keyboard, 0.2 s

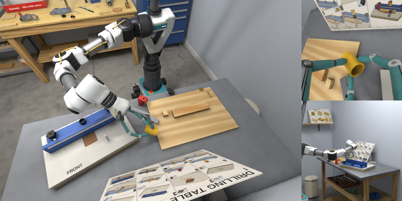R -20 575 284, 66 73 -18, -74 67 3, 32, tips 0 -19 197, 22 10 198, -22 10 198. Base. Camera 654, -2 79 61, 100 2 0

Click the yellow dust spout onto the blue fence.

> a17 r18 w3 k6 q4 j11 x15
